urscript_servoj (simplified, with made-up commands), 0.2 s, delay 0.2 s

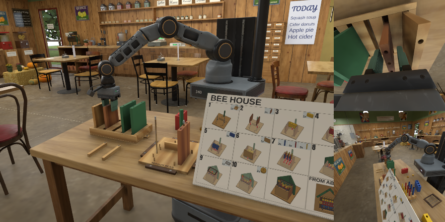R joints 33 61 65 0 54 -46, 554 -315 125, 0 0 -100, 23 -97 0, 36. Torso joints 578. Base. Camera 1210 562 468, -74 -59 -33, -62 78 -3
servoj([0.5694, 1.0709, 1.1260, 0.0044, 0.9413, -0.8088])
rq_move(157)
set_torso([0.578])
set_base([0.000, 0.000, 0.0000])

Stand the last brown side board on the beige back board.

rq_move(235)
set_base([0.000, 0.000, 0.0003])
